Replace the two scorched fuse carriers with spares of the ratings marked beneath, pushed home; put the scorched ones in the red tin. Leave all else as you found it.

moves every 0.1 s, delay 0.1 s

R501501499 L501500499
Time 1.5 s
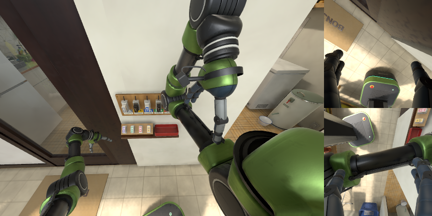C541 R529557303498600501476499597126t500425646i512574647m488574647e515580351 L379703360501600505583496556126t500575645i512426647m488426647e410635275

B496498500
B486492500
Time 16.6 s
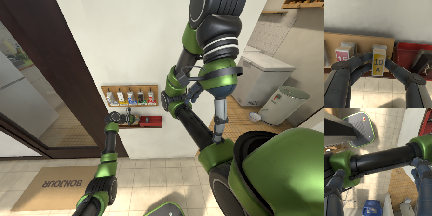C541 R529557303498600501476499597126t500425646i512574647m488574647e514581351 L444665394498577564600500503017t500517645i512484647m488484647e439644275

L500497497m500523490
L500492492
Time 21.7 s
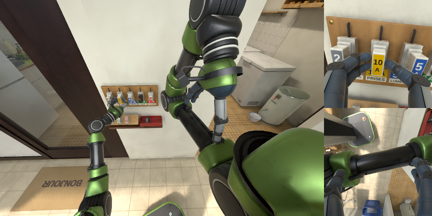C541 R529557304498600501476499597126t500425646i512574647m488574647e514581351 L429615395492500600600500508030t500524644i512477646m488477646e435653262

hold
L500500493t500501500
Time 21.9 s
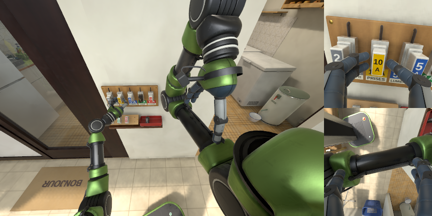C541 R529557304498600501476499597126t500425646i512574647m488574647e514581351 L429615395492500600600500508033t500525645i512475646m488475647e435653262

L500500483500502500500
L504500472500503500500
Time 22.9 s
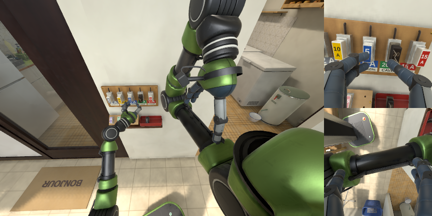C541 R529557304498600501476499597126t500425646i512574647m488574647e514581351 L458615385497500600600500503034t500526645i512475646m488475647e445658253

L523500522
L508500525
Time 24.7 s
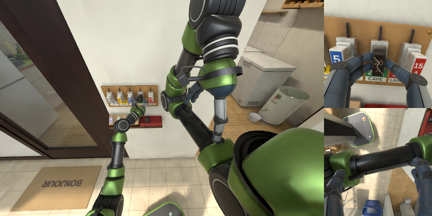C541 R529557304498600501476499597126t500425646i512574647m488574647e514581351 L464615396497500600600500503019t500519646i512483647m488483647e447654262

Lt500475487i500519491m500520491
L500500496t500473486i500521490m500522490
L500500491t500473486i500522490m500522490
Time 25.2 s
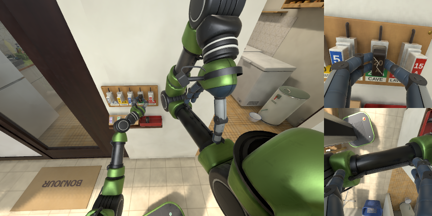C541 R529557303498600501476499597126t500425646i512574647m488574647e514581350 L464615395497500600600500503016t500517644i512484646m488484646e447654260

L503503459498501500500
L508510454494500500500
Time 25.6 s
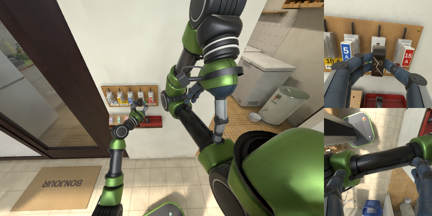C541 R529557303498600501476499597126t500425646i512574647m488574647e514580351 L465616385498502600600500502016t500517644i512484646m488484646e447658253

L522541495479500500500
L524543502478500499500
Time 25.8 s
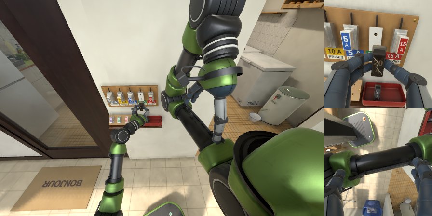C541 R529557304498600501476499597126t500425646i512574647m488574647e514581351 L469623380498514599600500502016t500517644i512484646m488484646e449659250

L525544504477500499500
L524544504477500499500
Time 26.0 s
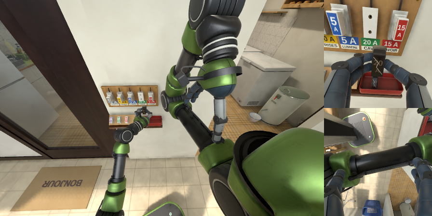C541 R529557304498600501476499597126t500425646i512574647m488574647e514581351 L473631381498527596600500502016t500517644i512484646m488484646e450658252

L523544508477500500500
L521544514477500500500
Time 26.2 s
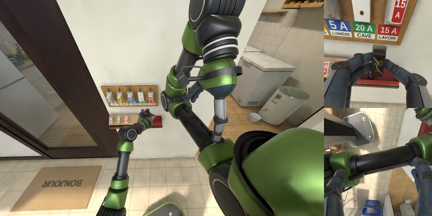C541 R529557304498600501476499597126t500425646i512574647m488574647e514581351 L476637382498537593600500502016t500517644i512484646m488484646e451658253

L519545523477500500500
L516545530477500499500
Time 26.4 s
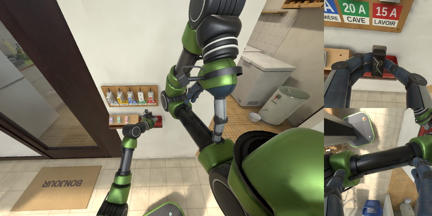C541 R529557304498600501476499597126t500425646i512574647m488574647e514581351 L480645384498549587600500502016t500517644i512484646m488484646e452656258

L512544533480500499500
L508541530486500499500
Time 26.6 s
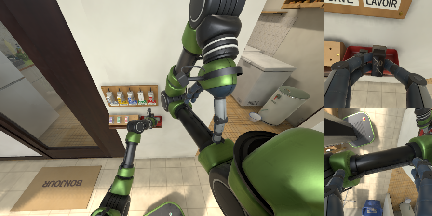C541 R529557304498600501476499597126t500425646i512574647m488574647e514581351 L483655390498563577600500503016t500517644i512484646m488484646e455649268

L503536522492500500500
L500528514
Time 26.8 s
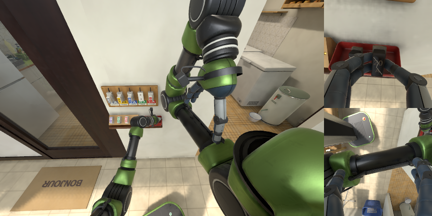C541 R529557304498600501476499597126t500425646i512574647m488574647e514581350 L485663395498570572600500503016t500517644i512484646m488484646e455646273

L499518507
L500509502
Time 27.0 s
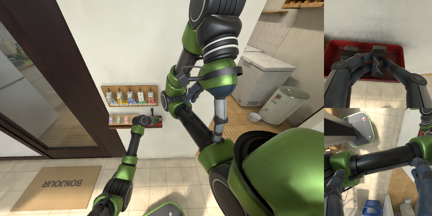C541 R529557303498600501476499597126t500425646i512574647m488574647e514581350 L485667398498571570600500503016t500517644i512484646m488484646e455645274

hold
hold
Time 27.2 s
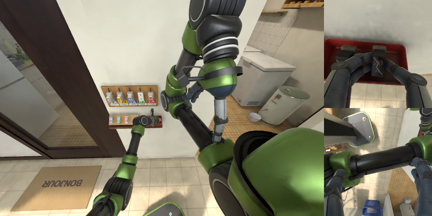C541 R529557303498600501476499597126t500425646i512574647m488574647e514581351 L485669398498571570600500503016t500517644i512484646m488484646e455645274

hold
Lt500480491i500517493m500518492
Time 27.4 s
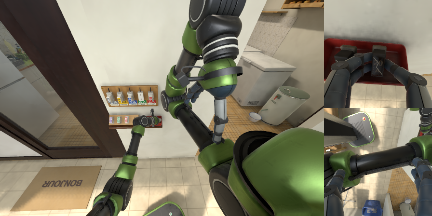C541 R529557304498600501476499597126t500425646i512574647m488574647e514581351 L485669398498571571600500503017t500518644i512484646m488484647e455645274

Lt500493498i500506498m500506498
Lt500501500i500499500m500499500
Lt500502500i500498500m500498500
Lt500503500i500497500m500497500
L499501499t500504500i500496500m500496500
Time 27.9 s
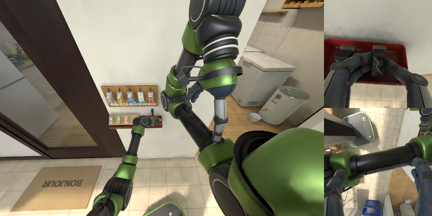C541 R529557304498600501476499597126t500425646i512574647m488574647e514581351 L485669398498571571600500503021t500520645i512482647m488482647e455645274

Lt500506500i500494500m500494500
Lt500503501
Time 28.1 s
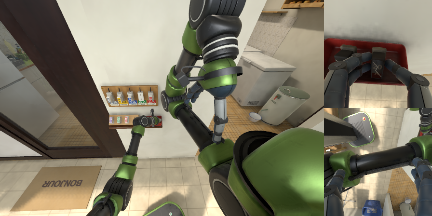C541 R529557304498600501476499597126t500425646i512574647m488574647e514581351 L485669398498571571600500503027t500523645i512479647m488479647e455645274

Lt500502501i500497500m500497500
hold
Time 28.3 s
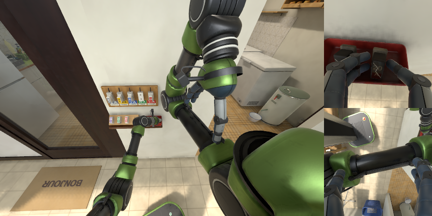C541 R529557304498600501476499597126t500425646i512574647m488574647e514581351 L485669398498571571600500503031t500524645i512476647m488476647e455645274

L500498497
L500491491
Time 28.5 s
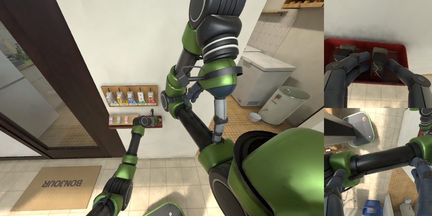C541 R529557304498600501476499597126t500425646i512574647m488574647e514581351 L485669398498571571600500503032t500525646i512476647m488476647e455645274

L500481482
L497470473499500500500
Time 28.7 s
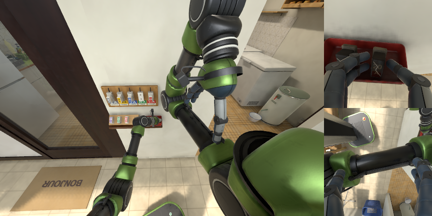C541 R529557304498600501476499597126t500425646i512574647m488574647e514581350 L485666396498571571600500503032t500525646i512476647m488476647e455646272

L490465469498500500500
L471472475
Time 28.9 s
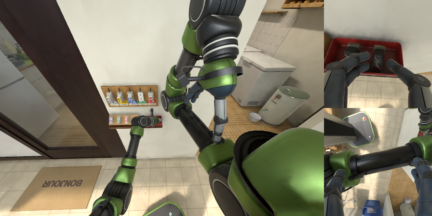C541 R529557303498600501476499597126t500425646i512574647m488574647e514581350 L485662392498571570600500503032t500525646i512476647m488476647e455647271

L451483485498500500500
L436494493497500500500
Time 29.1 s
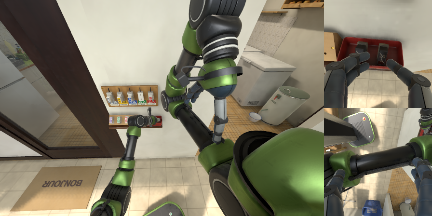C541 R529557304498600501476499597126t500425646i512574647m488574647e514581351 L480657388498572570600500503032t500525646i512476647m488476647e454649269

L430498498
L429500499498500500500
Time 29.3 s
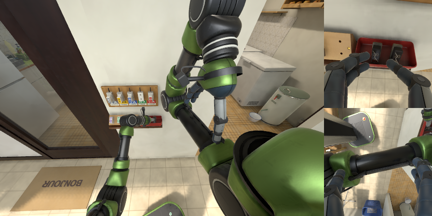C541 R529557304498600501476499597126t500425646i512574647m488574647e514581351 L466656387498573568600500502032t500525646i512476647m488476647e448649269

L429499499498500500500
L430499498498500500500
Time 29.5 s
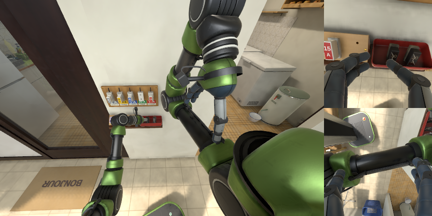C541 R529557304498600501476499597126t500425646i512574647m488574647e514581351 L457656387498574568600500502032t500525646i512476647m488476647e445649269

L430500498498500500500
L430500499498500500500
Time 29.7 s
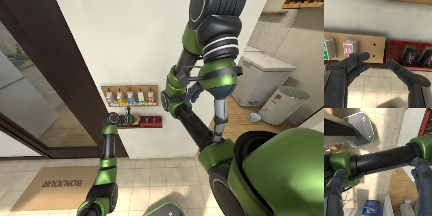C541 R529557304498600501476499597126t500425646i512574647m488574647e514581351 L444656387499574567600500502032t500525646i512476647m488476647e440648270

L431501500498500500500
L436504503498499500500
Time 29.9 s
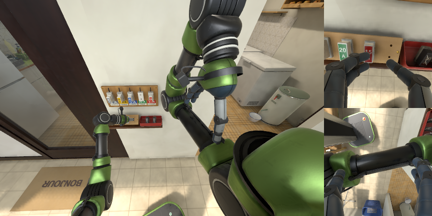C541 R529557304498600501476499597126t500425646i512574647m488574647e514581351 L430656387499575566600500502032t500525646i512476647m488476647e433646272

L445509506
L464515511
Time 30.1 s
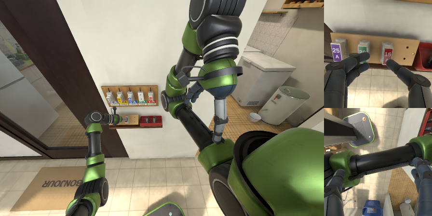C541 R529557304498600501476499597126t500425646i512574647m488574647e515581351 L419657388499576565600499502032t500525646i512476647m488476647e428644273

L481519514
L494521515
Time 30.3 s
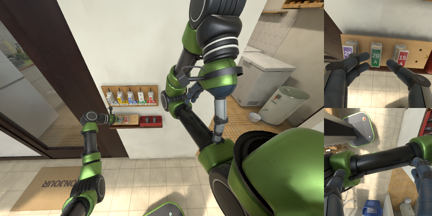C541 R529557303498600501476499597126t500425646i512574647m488574647e515581351 L415660390499576564600499503032t500525646i512476647m488476647e426642275

L499518514500500501500
L501512509
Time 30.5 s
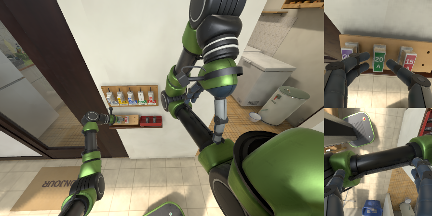C541 R529557303498600501476499597126t500425646i512574647m488574647e515581351 L414664393499576564600500503032t500525646i512476647m488476647e426640277

hold
L500501500500500500500
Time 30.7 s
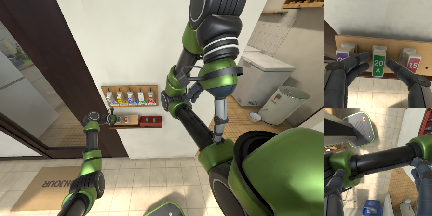C541 R529557303498600501476499597126t500425646i512574647m488574647e514581351 L414665394498577564600500502032t500525646i512476647m488476647e426640277

L500500499
hold
Lt500496500i500504500m500504500
Lt500495500i500505500m500505500
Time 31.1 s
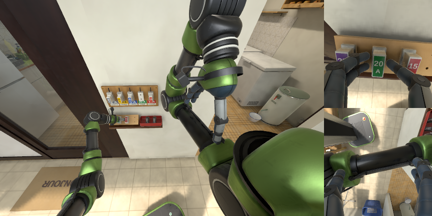C541 R529557303498600501476499597126t500425646i512574647m488574647e514581351 L414665394498577564600500503032t500525646i512476647m488476647e426640277

Lt500495500i500505500m500505500
Lt500495500i500505500m500505500
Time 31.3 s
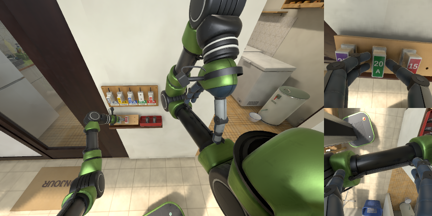C541 R529557303498600501476499597126t500425646i512574647m488574647e514581351 L414665394498577564600500503026t500522646i512479647m488479647e426640277

Lt500495500i500505500m500505500
Lt500500499i500505500m500505500
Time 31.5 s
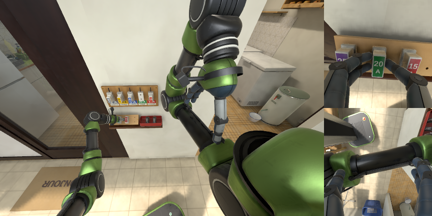C541 R529557303498600501476499597126t500425646i512574647m488574647e514581351 L414665394498577564600500503020t500519646i512482647m488482647e426640277

Lt500495498i500504499m500504499
Lt500483493i500512495m500512495
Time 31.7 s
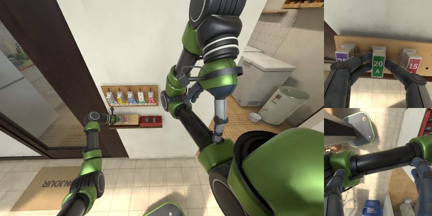C541 R529557303498600501476499597126t500425646i512574647m488574647e514581351 L414665394498577564600500503019t500519646i512482647m488483647e426640277

Lt500473487i500518491m500519491
Lt500471485i500521490m500521490
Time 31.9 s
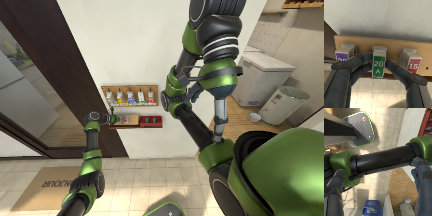C541 R529557303498600501476499597126t500425646i512574647m488574647e515581351 L414665394498577564600500503018t500518645i512484647m488484647e426640277

L500499498i500522490m500522490
L500495495
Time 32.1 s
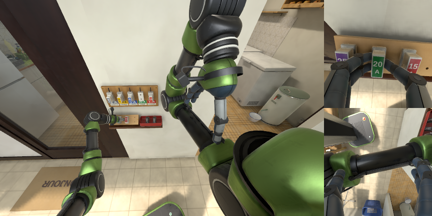C541 R529557303498600501476499597126t500425646i512574647m488574647e514581351 L414665394498577564600500503016t500516644i512484646m488484646e426640277

L500489490
L501481483t500474487
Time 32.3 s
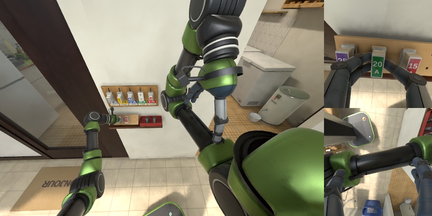C541 R529557303498600501476499597126t500425646i512574647m488574647e515581351 L414665394498577564600500503016t500516644i512484646m488484646e426640277

L504475477502500500500
L514471474508500500500
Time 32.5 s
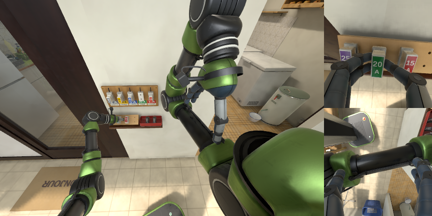C541 R529557303498600501476499597126t500425646i512574647m488574647e515581350 L414662391498577564600500503016t500516644i512484646m488484646e426641276

L524470474514500500500
L533471476519500500500
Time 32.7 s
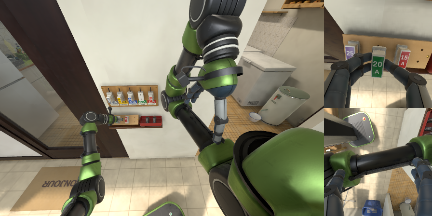C541 R529557303498600501476499597126t500425646i512574647m488574647e515581351 L417655386498573568600500503016t500516644i512484646m488484646e428646270

L538471479522500500500
L541470484523500500500
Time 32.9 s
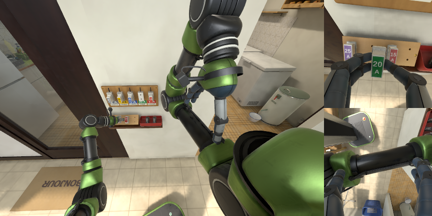C541 R529557303498600501476499597126t500425646i512574647m488574647e515581351 L421651383498567574600500503016t500516644i512484646m488484646e430649267

L543468488523500500500
L545465492523500501500
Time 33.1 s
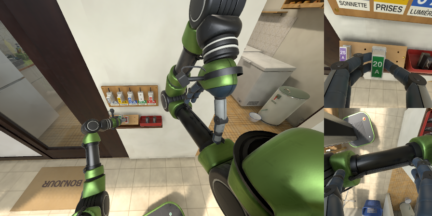C541 R529557304498600501476499597126t500425646i512574647m488574647e514581351 L430645380498554584600500503016t500516644i512484646m488484646e436655258

L547463495523500501500
L549461497523501501500
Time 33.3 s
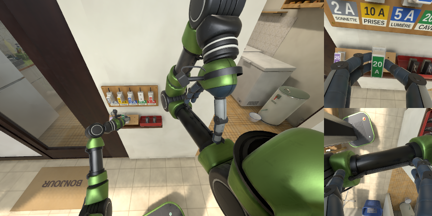C541 R529557304498600501476499597126t500425646i512574647m488574647e514581351 L435640380497545589600500503016t500516644i512484646m488484646e437656256

L549460498523501500500
L548460498523500500500
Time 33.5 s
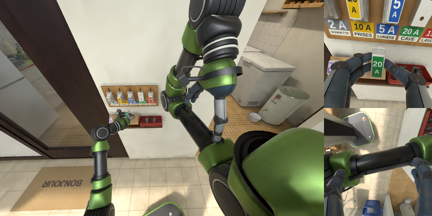C541 R529557304498600501476499597126t500425646i512574647m488574647e514581351 L444633380497533594600500503016t500516644i512484646m488484646e441658252

L547462500522500500500
L540467509519499500500
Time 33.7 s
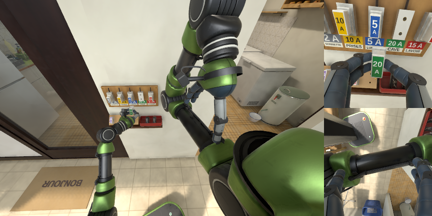C541 R529557304498600501476499597126t500425646i512574647m488574647e514581351 L454624380497517598600500503016t500516644i512484646m488484646e445659250

L531475520515498500500
L518485527509496500500
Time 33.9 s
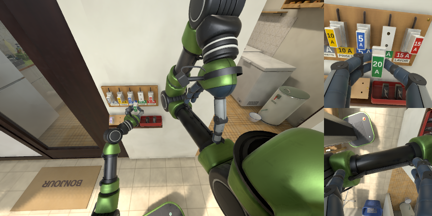C541 R529557304498600501476499597126t500425646i512574647m488574647e514581351 L460619381497508600600500503016t500516644i512484646m488484646e446659250

L508493528505496500500
L502498519
